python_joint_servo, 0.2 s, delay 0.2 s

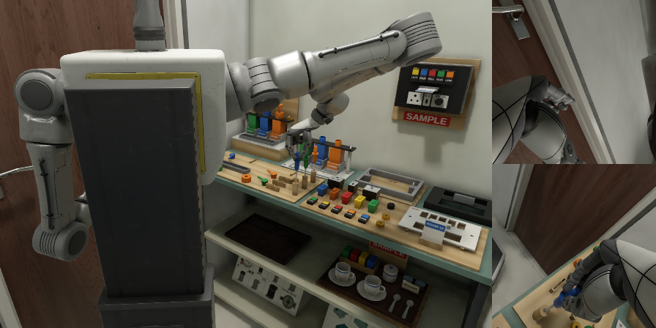R joints 51 107 -77 129 123 -32 -57, 412 -412 170, 1 0 -100, 38 93 0, 4, tips 17 40 134, 26 60 135, 7 61 135, -11 43 67. L joints -6 9 -18 136 -129 -96 -123, 205 317 441, -28 33 90, 0 -94 35, 104, tips 9 10 133, 25 -112 135, 6 -113 135, -11 -113 131. Torso joints 801. Base. Camera -701 -161 612, 92 -5 -39, -6 -100 0
right.servo_j([0.898, 1.861, -1.341, 2.259, 2.141, -0.555, -0.996])
right.gripper.move(0.004)
right.move_thumb(0.017, 0.040, 0.134)
right.move_index(0.026, 0.060, 0.135)
right.move_middle(0.007, 0.061, 0.135)
right.move_ring(-0.011, 0.043, 0.067)
left.servo_j([-0.105, 0.152, -0.320, 2.374, -2.244, -1.684, -2.145])
left.gripper.move(0.104)
left.move_thumb(0.009, 0.010, 0.133)
left.move_index(0.025, -0.112, 0.135)
left.move_middle(0.006, -0.113, 0.135)
left.move_ring(-0.011, -0.113, 0.131)
torso.move(0.801)
base.move(0.000, 0.000, 0.000)

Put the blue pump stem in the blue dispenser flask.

right.servo_j([0.954, 1.952, -1.268, 2.306, 2.184, -0.624, -0.893])
right.gripper.move(0.000)
right.move_thumb(0.017, 0.043, 0.133)
right.move_index(0.025, 0.057, 0.135)
right.move_middle(0.007, 0.059, 0.135)
right.move_ring(-0.011, 0.044, 0.065)
left.servo_j([-0.106, 0.153, -0.320, 2.374, -2.245, -1.684, -2.144])
